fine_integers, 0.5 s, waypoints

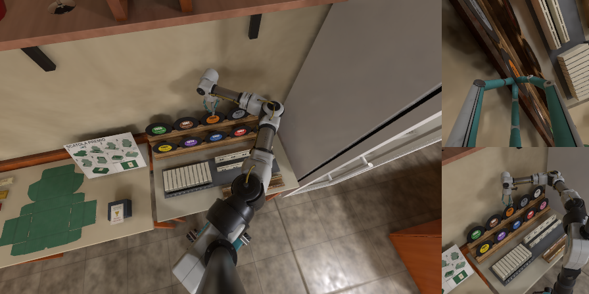R 531 -554 307, 0 0 -100, 9 100 0, 1, tips 0 -7 199, 8 4 200, -5 2 200. Base. Head -49 64. Camera 16 -59 1269, 29 -32 -90, -75 -66 0
53129,-55412,30720,-1391,-31378,-61,93,0,-661,19896,755,410,19954,-489,231,19975,0,0,0,-8500,11208

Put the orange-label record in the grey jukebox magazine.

53113,-55405,31817,-1392,-31380,-59,2546,0,1439,19096,-1945,-1090,18654,1811,-1069,18675,13,14,1,-8478,11205
